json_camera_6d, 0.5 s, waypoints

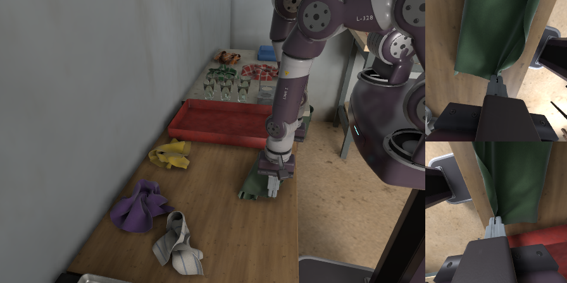R 253 45 1029, 1 83 55, -96 -15 24, 2. L 174 144 867, 1 84 54, 98 11 -19, 2. Base. Camera 1419, -2 -84 -55
{"right": {"position": [0.253, 0.045, 1.029], "rotation": [-0.286, 0.530, -0.799, -0.958, -0.150, 0.243], "gripper": 0.002}, "left": {"position": [0.174, 0.144, 0.867], "rotation": [0.219, -0.532, 0.818, 0.976, 0.110, -0.189], "gripper": 0.002}, "base": [0.000, 0.000, 0.000]}

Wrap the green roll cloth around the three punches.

{"right": {"position": [0.258, 0.058, 1.037], "rotation": [-0.286, 0.529, -0.799, -0.958, -0.151, 0.244], "gripper": 0.001}, "left": {"position": [0.180, 0.160, 0.875], "rotation": [0.227, -0.544, 0.808, 0.974, 0.119, -0.194], "gripper": 0.000}, "base": [0.000, 0.000, 0.000]}
